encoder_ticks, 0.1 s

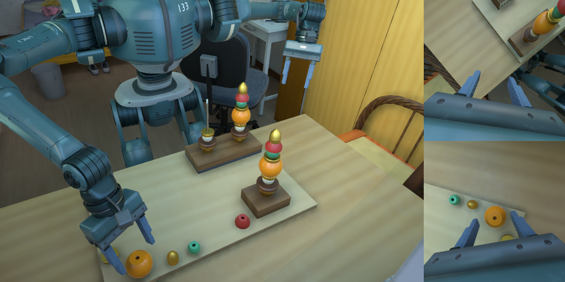R joints 98 43 -119 81 -82 48 6, 593 -251 856, 30 17 -94, 49 -87 0, 69. L joints 118 110 -107 133 -80 80 -25, 306 357 969, 27 -32 -91, -77 -64 0, 60. Torso joints 362. Base. Camera 958 -255 1404, -71 34 -62, 44 90 0
3161,2538,698,2967,1110,2594,2120,69,3388,3299,829,3561,1141,2963,1758,60,362,0,0,2048

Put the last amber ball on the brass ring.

3130,2528,695,2950,1100,2567,2118,69,3388,3300,829,3561,1140,2963,1758,60,362,0,0,2048
